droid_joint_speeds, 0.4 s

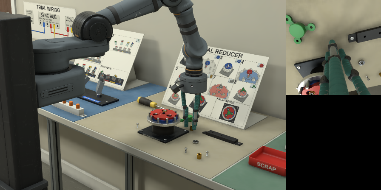R joints 14 5 62 96 -7 25 -56, 583 -170 25, 1 -1 -100, 51 -86 1, 27. Torso joints 891. Base. Camera -650 -1079 655, 69 65 -32, 69 -72 1

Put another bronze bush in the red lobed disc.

[0.00, 0.00, 0.00, 0.00, 0.00, 0.00, 0.00, 0.93, 0.000, 0.000, 0.000, 0.000]
